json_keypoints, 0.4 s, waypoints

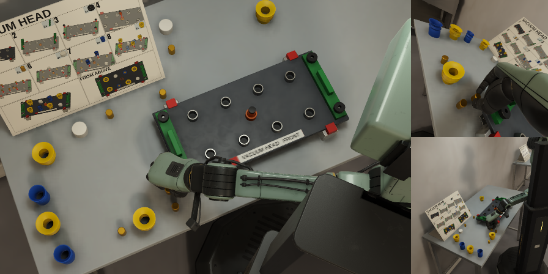R -15 378 873, 0 0 -100, 8 100 0, 5, tips 19 39 149, 21 74 150, 8 53 90, -13 48 80. Base. Camera -296 164 2245, 30 13 -94, 41 -91 1
{"arm": {"points": [-15.1, 378.0, 993.0, -16.0, 365.9, 872.9, -14.1, 390.8, 873.0], "thumb": [19.3, 39.3, 148.7], "index": [20.9, 74.2, 150.3], "middle": [7.7, 52.6, 89.6], "ring": [-13.5, 48.4, 79.8]}, "base": [0.0, 0.0, 0.000]}

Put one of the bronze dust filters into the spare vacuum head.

{"arm": {"points": [-8.0, 374.6, 1047.7, -8.5, 364.3, 927.7, -6.6, 384.2, 927.7], "thumb": [20.5, 52.2, 145.2], "index": [23.2, 61.1, 146.8], "middle": [7.8, 52.7, 83.6], "ring": [-13.5, 48.5, 73.7]}, "base": [0.1, 0.0, 0.000]}
